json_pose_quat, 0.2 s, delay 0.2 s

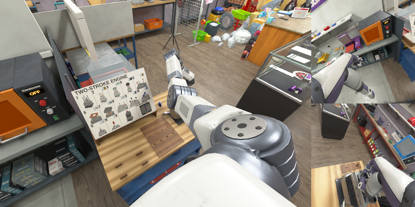R 472 -678 242, 1 -1 -100, -85 -53 0, 1, tips 18 36 106, 18 59 108, 7 45 63, -10 42 56, -22 42 51. L 396 467 514, 0 -17 -98, -100 -1 0, 96, tips 15 12 123, 21 -106 124, 4 -106 125, -13 -107 122, -28 -104 102. Base. Head -44 47. Camera 108 -55 817, 49 -48 -73, -70 -72 0
{"right": {"position": [0.472, -0.678, 0.242], "rotation": [0.002, 0.875, -0.484, 0.005], "gripper": 0.001, "thumb": [0.018, 0.036, 0.106], "index": [0.018, 0.059, 0.108], "middle": [0.007, 0.045, 0.063], "ring": [-0.010, 0.042, 0.056], "little": [-0.022, 0.042, 0.051]}, "left": {"position": [0.396, 0.467, 0.514], "rotation": [0.061, 0.706, -0.702, 0.062], "gripper": 0.096, "thumb": [0.015, 0.012, 0.123], "index": [0.021, -0.106, 0.124], "middle": [0.004, -0.106, 0.125], "ring": [-0.013, -0.107, 0.122], "little": [-0.028, -0.104, 0.102]}, "base": [0.000, 0.000, 0.000], "head": [-0.770, 0.819]}

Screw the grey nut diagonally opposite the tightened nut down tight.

{"right": {"position": [0.470, -0.680, 0.242], "rotation": [-0.001, 0.916, -0.400, 0.001], "thumb": [0.019, 0.034, 0.107], "index": [0.018, 0.061, 0.108], "ring": [-0.010, 0.043, 0.056]}, "left": {"position": [0.395, 0.466, 0.514]}}
